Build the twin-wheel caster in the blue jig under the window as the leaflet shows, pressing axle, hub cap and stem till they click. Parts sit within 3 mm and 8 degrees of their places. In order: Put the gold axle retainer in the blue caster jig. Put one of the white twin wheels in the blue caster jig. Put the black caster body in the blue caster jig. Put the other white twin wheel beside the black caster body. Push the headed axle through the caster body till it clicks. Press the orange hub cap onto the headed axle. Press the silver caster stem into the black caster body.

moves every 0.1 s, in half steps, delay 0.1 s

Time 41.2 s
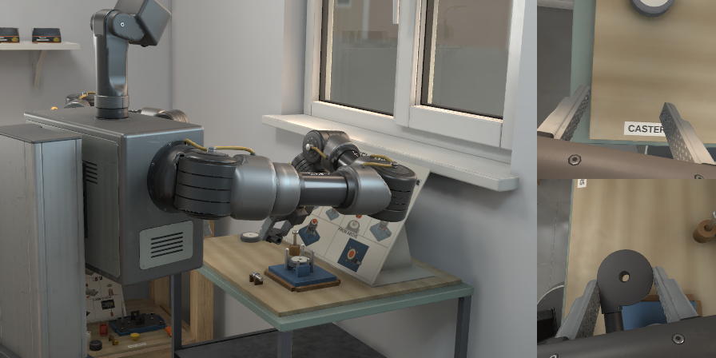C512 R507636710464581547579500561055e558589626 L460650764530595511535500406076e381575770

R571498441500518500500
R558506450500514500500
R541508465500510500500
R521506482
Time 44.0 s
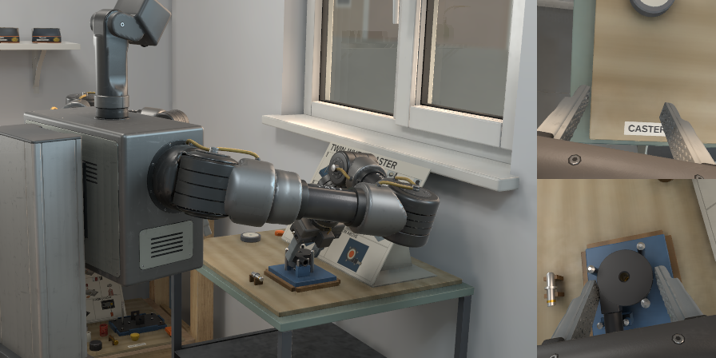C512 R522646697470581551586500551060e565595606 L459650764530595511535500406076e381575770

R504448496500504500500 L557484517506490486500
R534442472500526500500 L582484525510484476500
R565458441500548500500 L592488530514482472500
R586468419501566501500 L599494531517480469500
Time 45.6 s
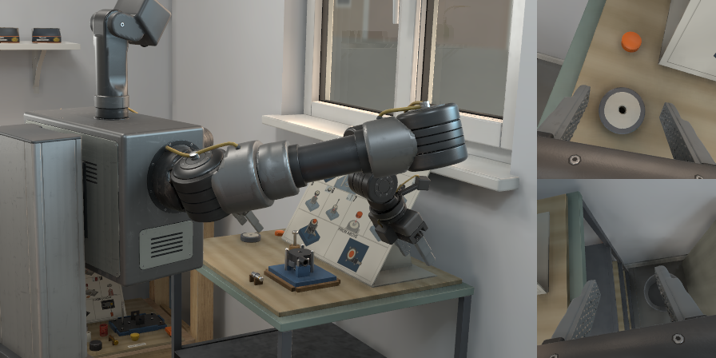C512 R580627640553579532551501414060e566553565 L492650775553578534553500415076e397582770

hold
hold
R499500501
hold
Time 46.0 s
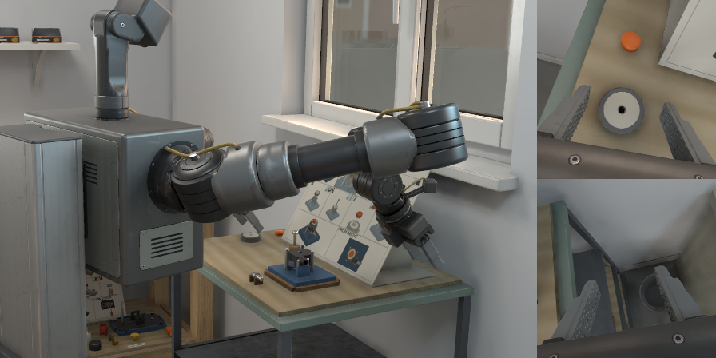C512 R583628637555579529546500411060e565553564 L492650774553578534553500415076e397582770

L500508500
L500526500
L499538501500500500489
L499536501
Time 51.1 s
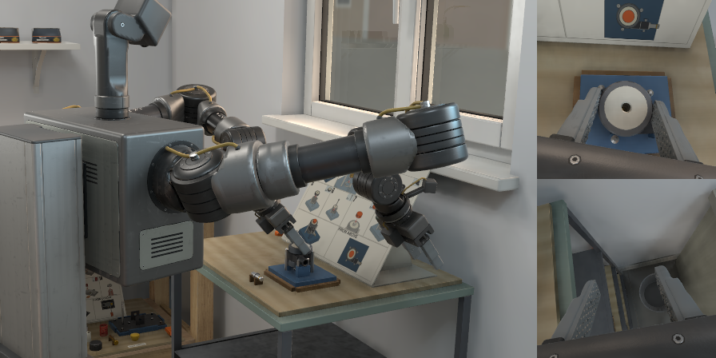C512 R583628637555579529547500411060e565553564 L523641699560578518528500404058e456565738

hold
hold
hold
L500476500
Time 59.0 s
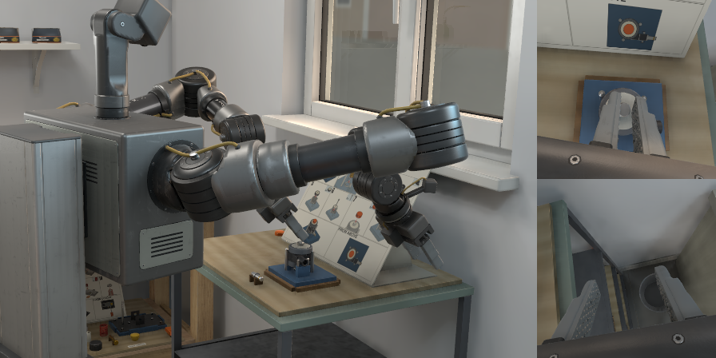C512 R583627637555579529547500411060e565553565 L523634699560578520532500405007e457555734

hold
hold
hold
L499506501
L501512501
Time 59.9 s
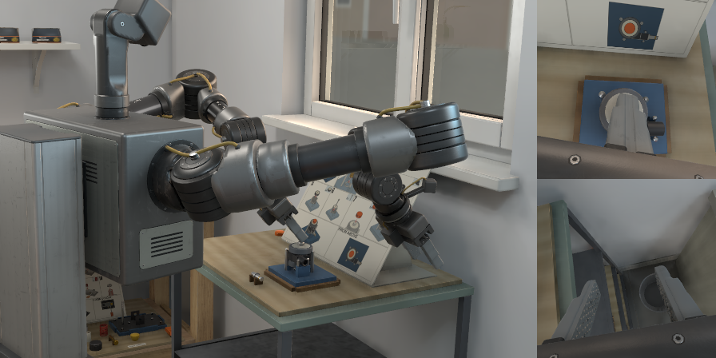C512 R583627637555579529547500411060e565553565 L523636699560577520532500405000e457556735

hold
hold
L499506501
L499498501
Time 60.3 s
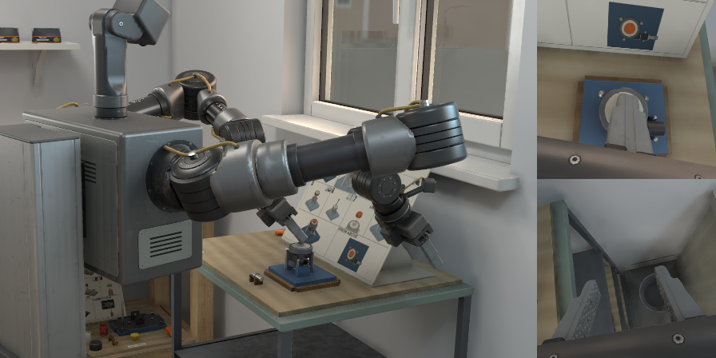C512 R582627637555579529547500411060e565553565 L523636699561577521532500405000e457557735

L501496501
hold
hold
hold
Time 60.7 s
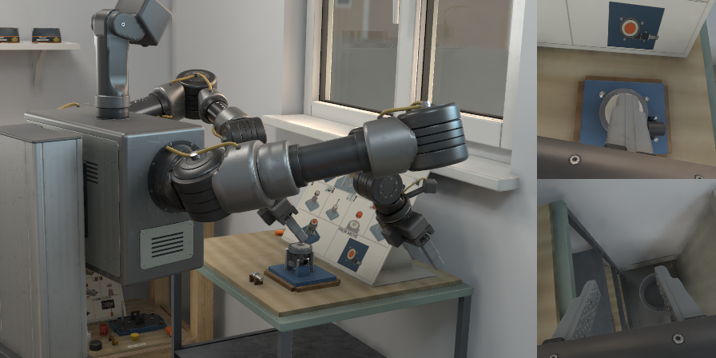C512 R583628638555579529547500411060e565553565 L523636699560578520532500405000e457556735

L500498500
hold
hold
hold
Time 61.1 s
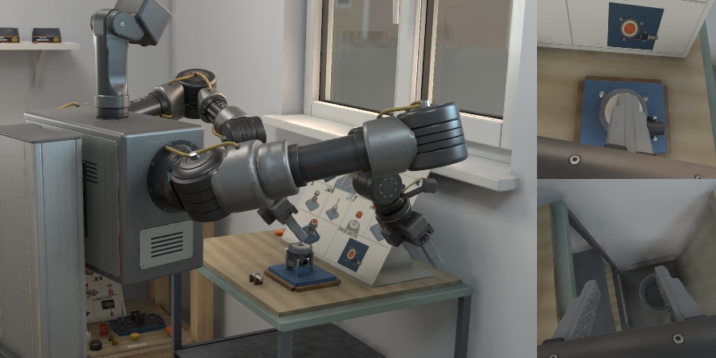C512 R583628637555579529547500411060e565553565 L523635699560578520532500405000e457556735

hold
L496484516
L490470535
L476472564
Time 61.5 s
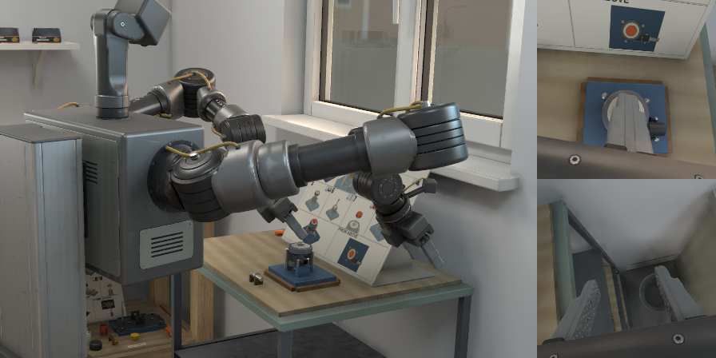C512 R583628637555579529547500411060e565553565 L523633701560578520532500405000e456555735

L465486586500500497540e427494568
L459498600500500497540
L458506605501498499540
L459514603500498500531
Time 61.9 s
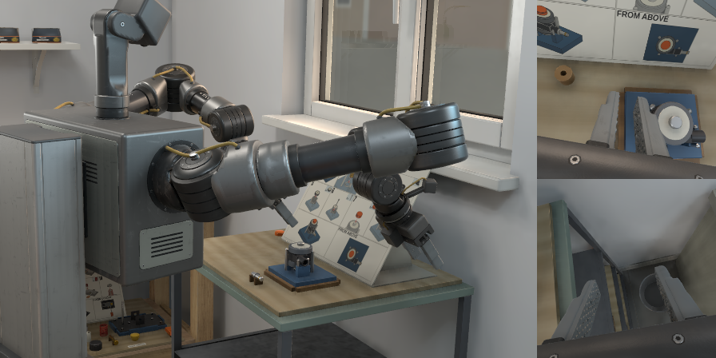C512 R583628637555579529547500411060e565553564 L516631718561577521532500405025e443554748

L463518602
L466522602
L470522603501500499500
L473526603e418534537
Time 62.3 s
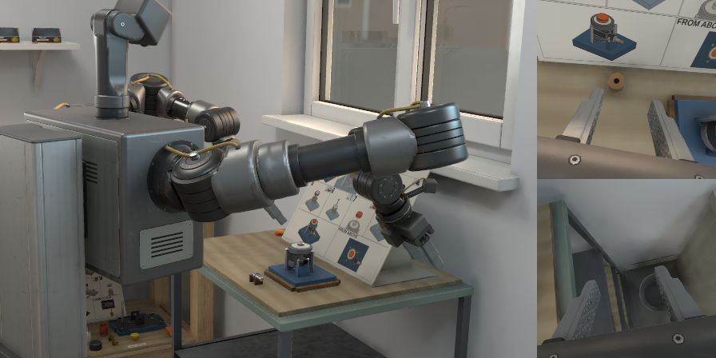C512 R583628637555579529547500411060e565553564 L509635738560577521533500406049e424561761

L478528605500498497500
L483530605
L490530603
L499530603
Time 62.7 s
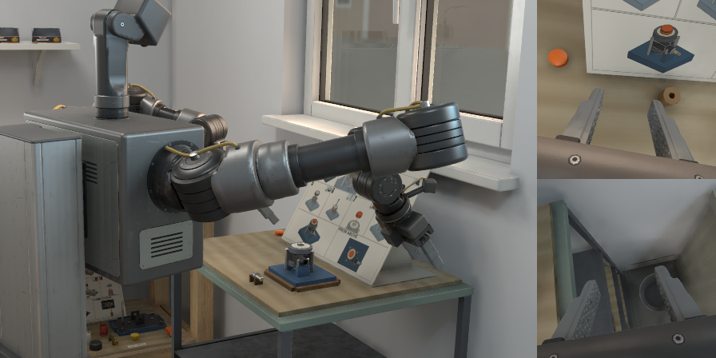C512 R583628637555579529547500411060e565553564 L505640759561576522534500406049e409568767

L509532602501498499500
L520534599
L531532590e527522496
L534524571
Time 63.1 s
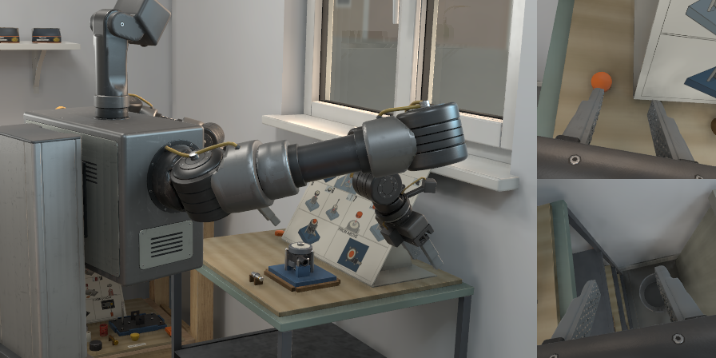C512 R583627637555579529547500411060e565553564 L507647780561576522534500406049e405574768

L530516549
L518508524
hold
L501500499
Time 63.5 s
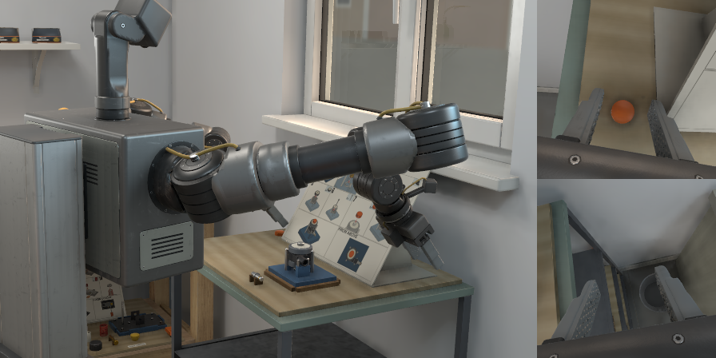C512 R583628637555579529547500411060e565553564 L512650789561576522534500406049e411577767

hold
hold
hold
hold
L499500499
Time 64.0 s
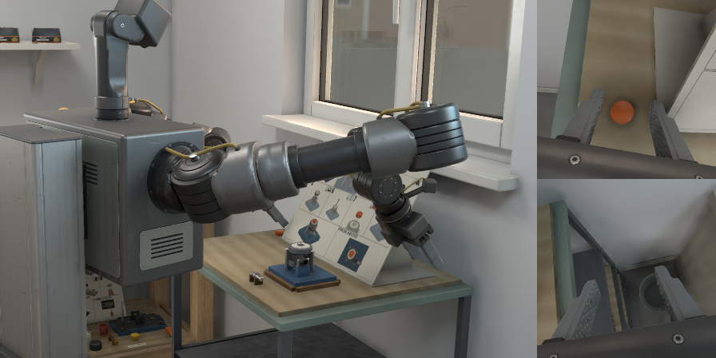C512 R583628637555579529547500411060e565553564 L512650789561576523534500406049e411577767

hold
hold
hold
L500516500
L500532500500500500489
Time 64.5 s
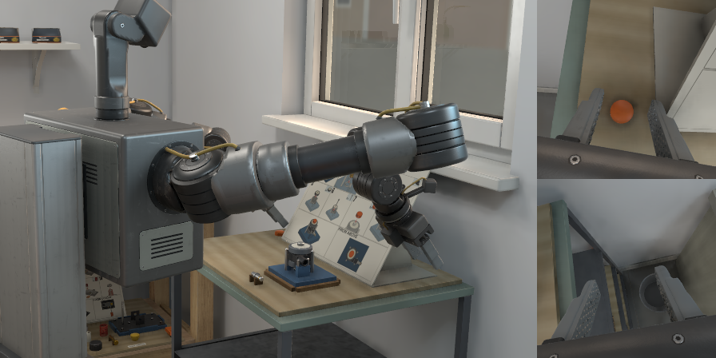C512 R583628637555579529547500411060e565553564 L512650788561576523534500406049e411577767

L500536500
L500526500
L499514501
hold
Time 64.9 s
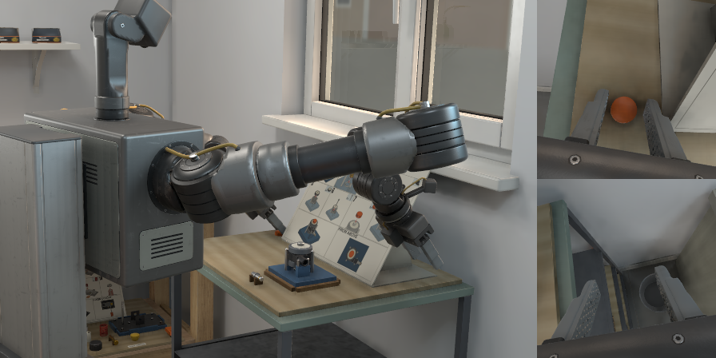C512 R583628638555579529547500411060e565553564 L512656788561576522534500406038e412581767

hold
L500500500500500500478
L500500500
hold
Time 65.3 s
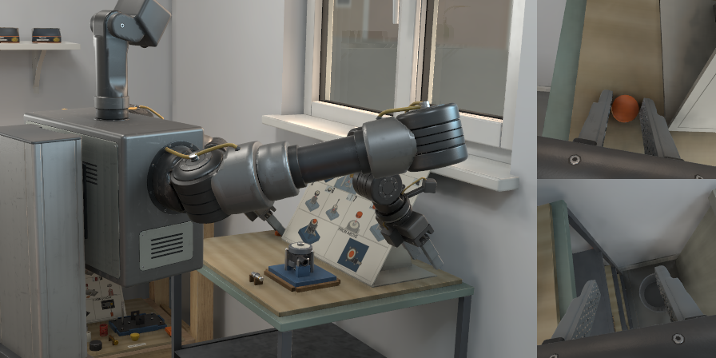C512 R583628637555579529547500411060e565553564 L512657789561576523534500406027e412581767

hold
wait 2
L486484489
L473470476
L465454451
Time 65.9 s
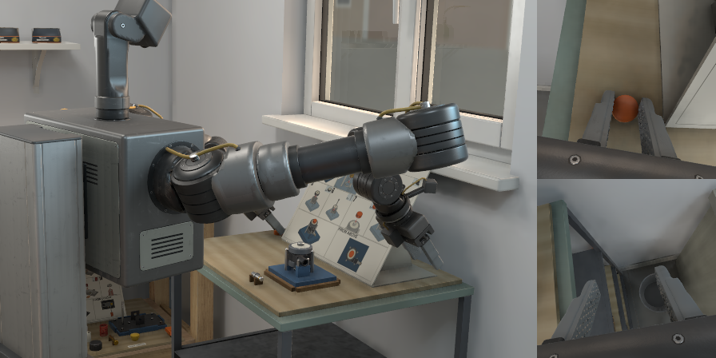C512 R583628638555579529547500411060e565553564 L511655787561576523534500406027e411581767

L466452424
L481450405e487462501
L501454400500502500500e516462496
L520456395e540460489
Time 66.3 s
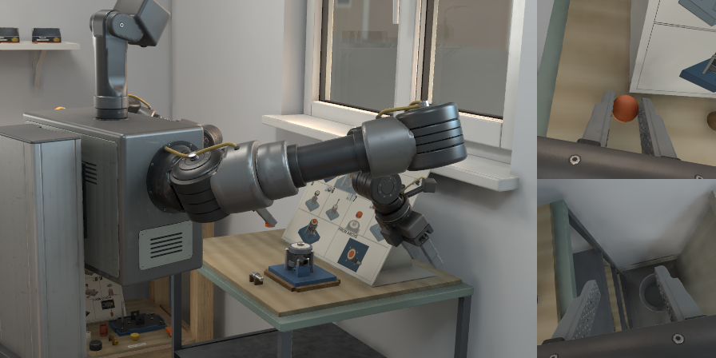C512 R583627637555579529547500411060e565553564 L505646772562575523534500406027e404575769

L528462395
L534464395
L535468397499502501500
L538468397
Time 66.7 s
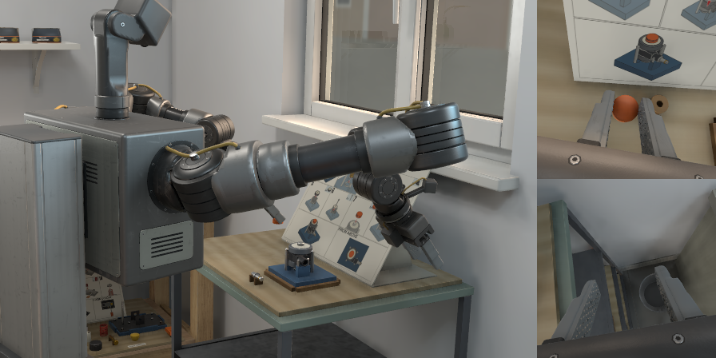C512 R583628637555579529546500411060e565553565 L511638752562575522534500406027e414568766

L538472397
L538478397e589466450
L537482395e592468442
L534486392500502500500e589470436
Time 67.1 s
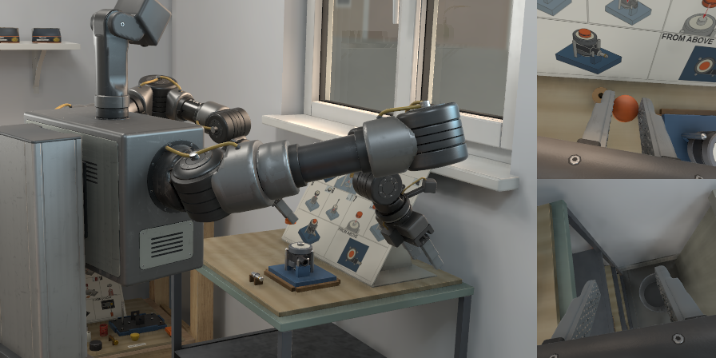C512 R583628637555579529546500411060e565553565 L518633731562576521533500406027e430561758

L530490391
L520498390
L510506394
L500512415
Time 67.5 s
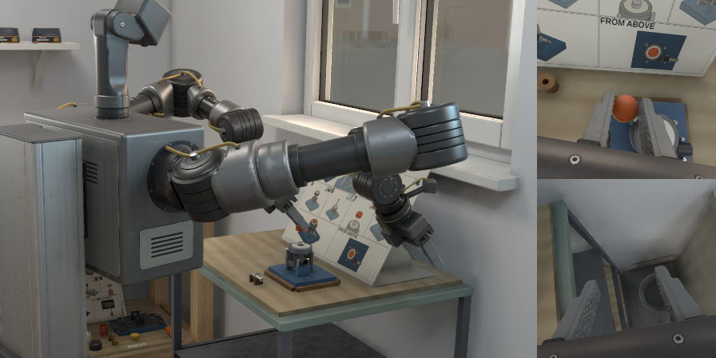C512 R583628637555579529546500411060e565553565 L524632709562576521532500405027e448557744

L491512441501502501500
L491508469
hold
hold
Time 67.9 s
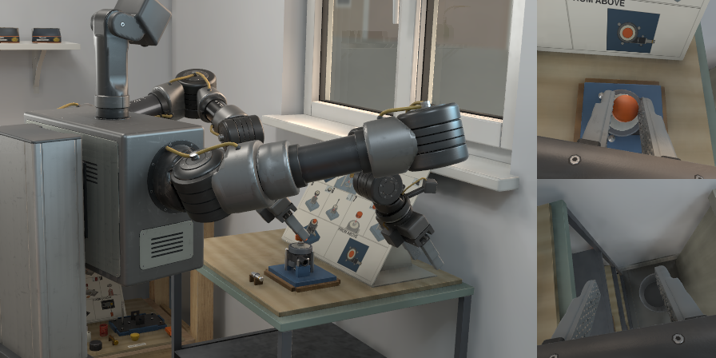C512 R583628637555579529547500411060e565553565 L523633698562576521532501405027e457556735

hold
hold
L499510499
L499520499499500499500
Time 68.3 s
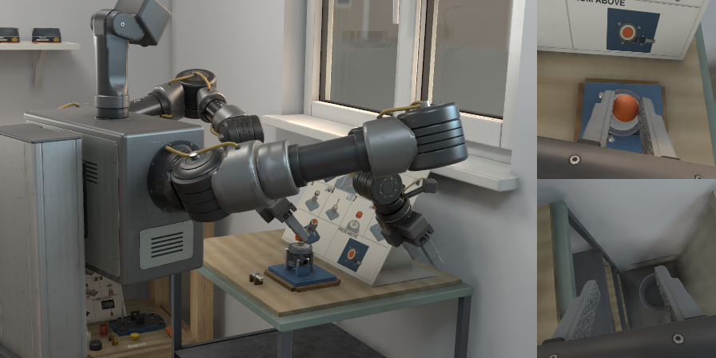C512 R583628637555579529547500411060e565553565 L523634699562576521531501405027e457556735

L500522500
L500520503
L499520501
L497520500
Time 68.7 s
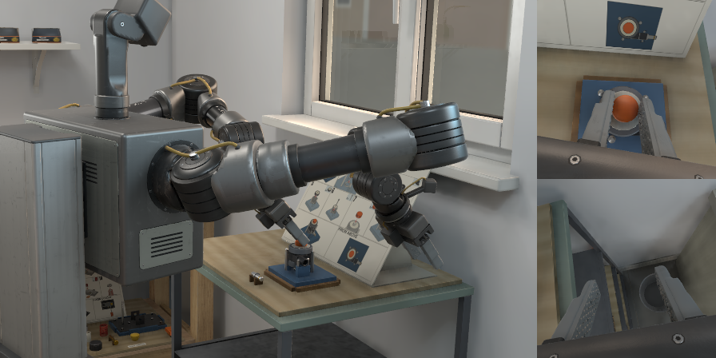C512 R583627637555579529547500411060e565553564 L523637699563575521531500405027e457559735

L500520500
hold
hold
hold
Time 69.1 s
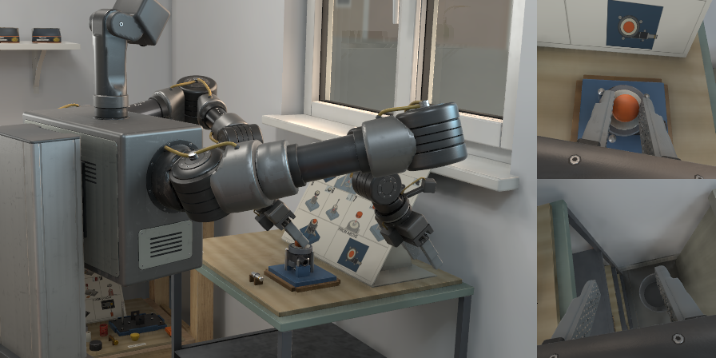C512 R583627637555579529547500411060e565553565 L523638699563575521532500405027e457560735

L500508500
L499502499499500504515
L500500500
hold
L499500501
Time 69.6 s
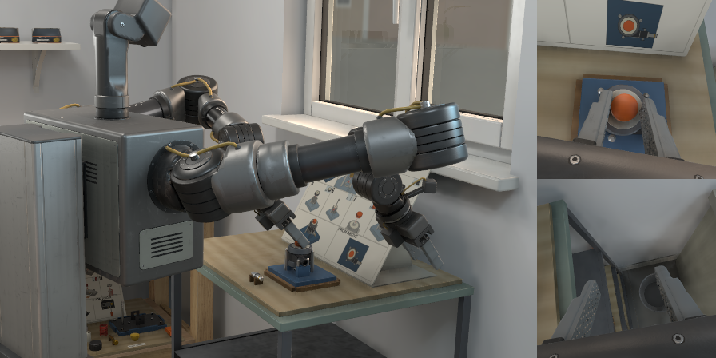C512 R583628637555579529547500411060e565553564 L523638698562576521531500405039e457560735

hold
hold
hold
R477494514500490500470 L499478501
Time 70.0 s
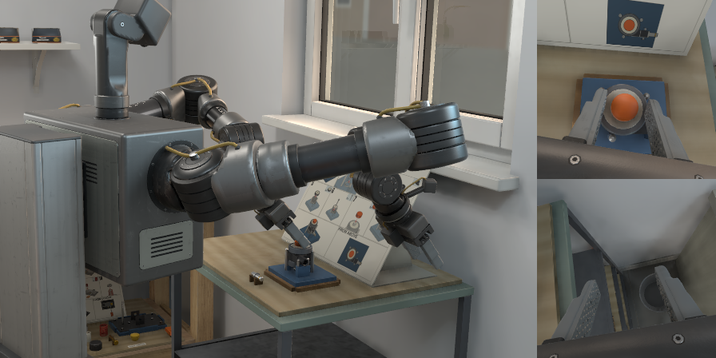C512 R583627637555579529547500411060e565553564 L523638699562576520531500405042e457560735

R453486533500478500500 L496456507
R427484554500458500500 L479448533500498500500
R410490568500440500500 L462456564500496500518e443462545
R404502574501428499500 L448466586500494500500
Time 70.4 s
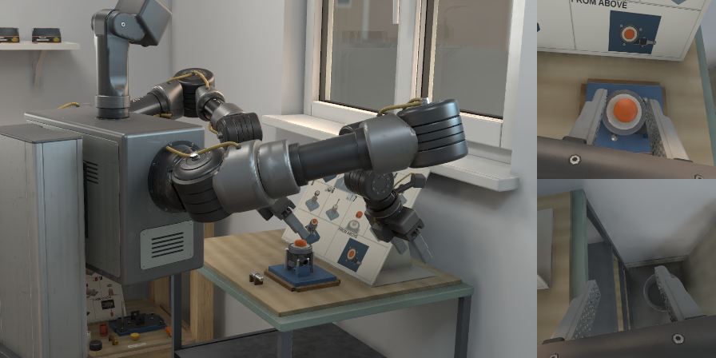C512 R575626643550579536559500419060e565551567 L521631701562576521532500405042e454555737

R410512574503424500500 L446472593500494500500
R414524567503424500500e508546486 L448476592499494501500
R415530562503424500500e508546497 L448478592500494503500
R408534561503422500500e510546513 L446480593501494501500
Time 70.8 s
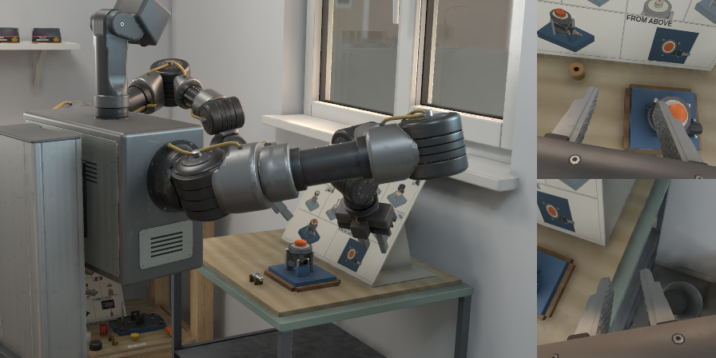C512 R557628657527578556590500457030e567558566 L511625718561576523536500407060e438551750

R400538561504424501500e511546528 L446486593500494500500
R391542561504428501500 L446490593500494500500
R384546557503432503500 L448496589499494501500
R378544551501440501500 L458502574
